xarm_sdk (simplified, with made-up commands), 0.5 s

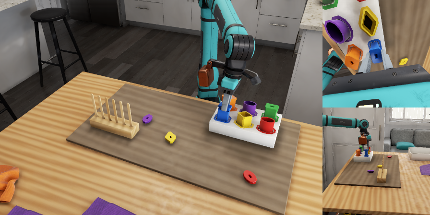R 441 289 991, 15 -4 -99, 97 21 14, 29. Camera 1287 686 1652, -62 -52 -59, -62 78 -4
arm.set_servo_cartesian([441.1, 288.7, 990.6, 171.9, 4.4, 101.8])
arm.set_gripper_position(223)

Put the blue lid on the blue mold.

arm.set_servo_cartesian([445.2, 287.2, 985.8, 179.8, 0.2, 102.4])
arm.set_gripper_position(3)
